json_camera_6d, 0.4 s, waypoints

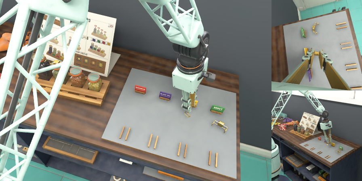R 231 59 897, 18 61 77, -57 71 -42, 23. Base. Camera 1656, 4 -62 -78
{"arm": {"position": [0.231, 0.059, 0.897], "rotation": [0.801, 0.363, -0.477, -0.570, 0.705, -0.421], "gripper": 0.023}, "base": [0.000, 0.000, 0.000]}

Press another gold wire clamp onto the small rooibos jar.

{"arm": {"position": [0.239, 0.060, 0.889], "rotation": [0.743, 0.593, -0.310, -0.669, 0.647, -0.365], "gripper": 0.015}, "base": [0.000, 0.000, 0.000]}
